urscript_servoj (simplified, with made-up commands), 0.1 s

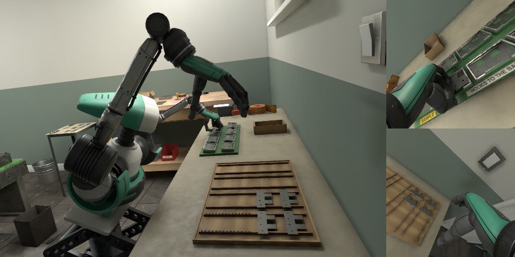R joints 162 49 -82 64 -90 108 -164, 554 -350 1174, -1 0 -100, 100 0 -1, 96, tips 15 -12 123, 21 106 124, 4 106 125, -13 107 122, -28 104 102. L joints 122 115 -73 108 98 -76 -8, 428 545 877, 1 2 -100, -100 3 -1, 8, tips 17 -30 107, 18 -62 108, 6 -44 65, -10 -43 57, -22 -41 52. Torso joints 60. Base. Camera 622 -974 1304, -20 95 -25, 98 17 -13
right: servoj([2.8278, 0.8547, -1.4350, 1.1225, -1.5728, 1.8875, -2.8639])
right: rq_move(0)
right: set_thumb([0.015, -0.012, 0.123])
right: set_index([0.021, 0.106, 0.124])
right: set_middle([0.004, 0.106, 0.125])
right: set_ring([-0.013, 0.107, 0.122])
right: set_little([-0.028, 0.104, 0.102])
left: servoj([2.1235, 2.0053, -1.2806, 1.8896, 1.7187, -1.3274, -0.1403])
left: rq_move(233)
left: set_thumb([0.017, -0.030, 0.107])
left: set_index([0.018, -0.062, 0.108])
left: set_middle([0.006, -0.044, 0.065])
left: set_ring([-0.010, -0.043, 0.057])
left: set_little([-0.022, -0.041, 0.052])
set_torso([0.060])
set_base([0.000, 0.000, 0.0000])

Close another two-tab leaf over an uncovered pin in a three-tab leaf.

left: servoj([2.1224, 2.0050, -1.2830, 1.8891, 1.7190, -1.3261, -0.1410])
left: rq_move(255)
left: set_thumb([0.017, -0.033, 0.105])
left: set_index([0.018, -0.059, 0.106])
left: set_middle([0.006, -0.045, 0.065])
left: set_ring([-0.010, -0.042, 0.057])
left: set_little([-0.021, -0.041, 0.052])
set_base([0.000, 0.000, 0.0004])
